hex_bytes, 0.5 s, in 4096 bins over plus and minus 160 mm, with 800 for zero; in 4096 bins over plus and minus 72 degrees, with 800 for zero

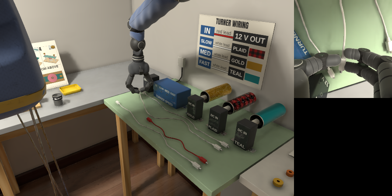R -54 535 1147, -1 100 0, -99 -1 -14, 5, tips 0 -15 158, 15 10 159, -15 13 159. Base. Camera 586, -1 45 89, 100 2 0

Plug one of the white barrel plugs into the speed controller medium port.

BC95227B48067FECE2FFF800800800800800800800800800800800800
